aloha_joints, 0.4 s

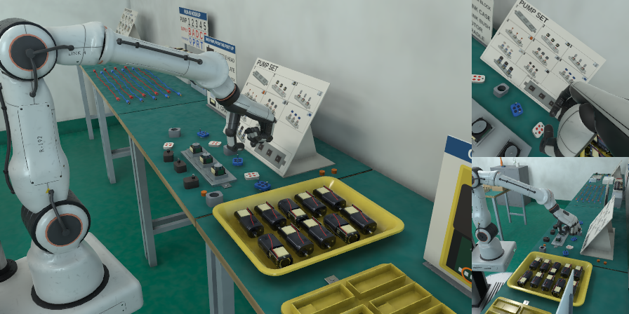R joints 4 -5 115 -9 38 -5, 606 -10 91, 1 6 -100, 99 -14 0, 9, tips 25 44 154, 25 89 157, 9 61 105, -14 57 94, -30 56 84. Torso joints 308. Base. Camera -145 -846 585, 59 69 -42, 76 -65 -2
[0.069, -0.082, 2.002, -0.161, 0.663, -0.082, 0.07, 0.025, 0.044, 0.154, 0.025, 0.089, 0.157, 0.009, 0.061, 0.105, -0.014, 0.057, 0.094, -0.030, 0.056, 0.084, 0.308, 0.000, 0.000, 0.000]

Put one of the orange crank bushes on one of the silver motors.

[0.297, 0.054, 1.865, 0.177, 0.691, -0.625, 0.07, 0.025, 0.045, 0.154, 0.025, 0.089, 0.157, 0.009, 0.062, 0.104, -0.014, 0.057, 0.094, -0.030, 0.056, 0.084, 0.308, 0.000, 0.000, 0.000]
